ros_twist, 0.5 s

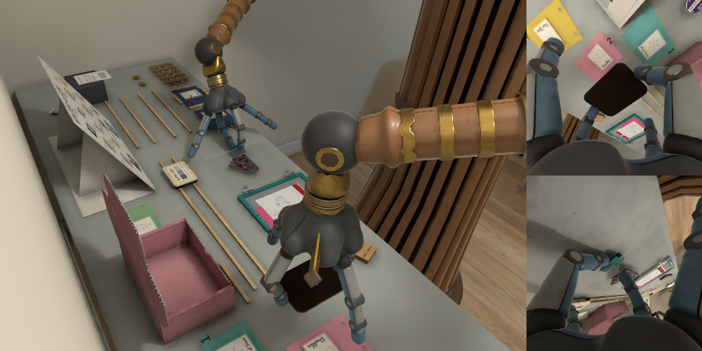R 495 -285 30, -2 53 -85, -3 85 53, 34, tips 0 -27 178, 146 0 157, 0 26 179, -143 0 160. L 673 321 168, 0 0 -100, 100 3 0, 99, tips 0 60 179, 116 0 177, 0 -60 178, -116 0 177. Base. Camera 988 649 744, -42 -66 -62, -86 52 3

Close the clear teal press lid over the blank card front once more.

right_twist: {linear: {x: -0.001, y: 0.017, z: 0.040}, angular: {x: 0.00, y: 0.00, z: 0.00}}
right_gripper: {position: 0.034}
right_thumb: {thumb_x: 0.000, thumb_y: 0.002, thumb_z: 0.000}
right_index: {index_x: 0.000, index_y: 0.000, index_z: 0.000}
right_middle: {middle_x: 0.000, middle_y: 0.000, middle_z: 0.000}
right_ring: {ring_x: 0.000, ring_y: 0.000, ring_z: 0.000}
left_twist: {linear: {x: 0.000, y: 0.000, z: 0.000}, angular: {x: 0.00, y: 0.00, z: 0.00}}
left_gripper: {position: 0.085}
left_thumb: {thumb_x: 0.000, thumb_y: 0.000, thumb_z: 0.000}
left_index: {index_x: 0.000, index_y: 0.000, index_z: 0.000}
left_middle: {middle_x: 0.000, middle_y: 0.000, middle_z: 0.000}
left_ring: {ring_x: 0.000, ring_y: 0.000, ring_z: 0.000}
cmd_vel: {linear: {x: 0.000, y: 0.000}, angular: {z: 0.000}}
